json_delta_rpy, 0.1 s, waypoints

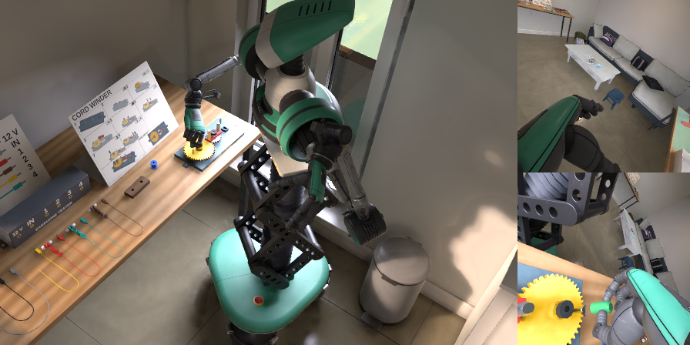R 274 -245 91, 33 9 -94, -13 99 5, 5, tips 18 32 107, 18 60 109, 7 45 63, -10 43 56, -22 42 51. L 222 502 569, 85 -1 -53, 8 -98 15, 96, tips 15 12 123, 21 -106 124, 4 -106 125, -13 -107 122, -28 -104 102. Base. Camera 621 1323 1613, -26 -65 -72, -95 30 8

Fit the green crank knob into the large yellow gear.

{"right": {"position": {"x": -5.0, "y": -5.0, "z": -12.3}, "rotation": {"roll": -0.1, "pitch": -0.2, "yaw": -0.2}, "grip": 0.00, "thumb": {"thumb_x": 0.0, "thumb_y": 4.0, "thumb_z": -2.5}, "index": {"index_x": 1.5, "index_y": -7.1, "index_z": -3.5}, "middle": {"middle_x": 0.0, "middle_y": -0.8, "middle_z": 0.6}, "ring": {"ring_x": -0.1, "ring_y": 0.2, "ring_z": -0.3}, "little": {"little_x": 0.9, "little_y": -1.7, "little_z": 1.7}}, "left": {"position": {"x": -0.7, "y": -0.1, "z": 0.2}, "rotation": {"roll": 0.2, "pitch": 0.0, "yaw": 0.1}}, "base": {"forward": 0.1, "left": -1.0, "turn_left": 0.0}}
